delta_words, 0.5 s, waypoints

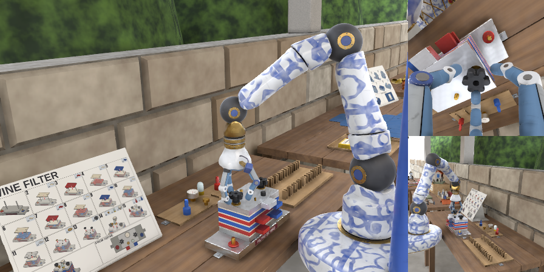R 67 479 1032, 0 100 1, -98 0 19, 53, tips 0 -34 147, 30 17 147, -30 17 146. Base. Camera 630, -1 28 96, 100 5 0

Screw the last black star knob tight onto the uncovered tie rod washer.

R up 1 away 1 ccw 59 tipright 1 open 1t500499499i500500500m500500500 B500500500
